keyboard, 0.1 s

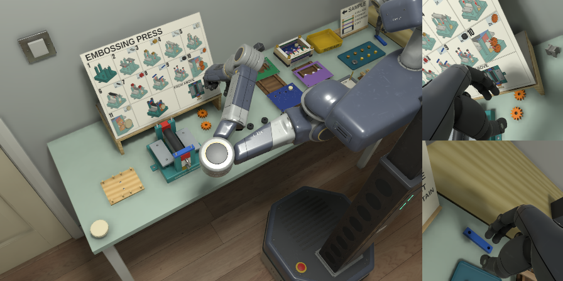R 759 1055 1374, 0 100 -1, 88 1 48, 25, tips 15 27 125, 24 67 126, 7 67 125, -10 40 66, -21 39 59. L 27 922 886, 0 100 0, 78 0 -62, 37, tips 15 -20 124, 24 -72 125, 6 -73 125, -10 -40 66, -21 -39 59. Base. Camera 1124, 0 81 59, 100 0 0

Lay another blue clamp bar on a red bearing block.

R> d7 f7 w4 e2 x1 L> x1
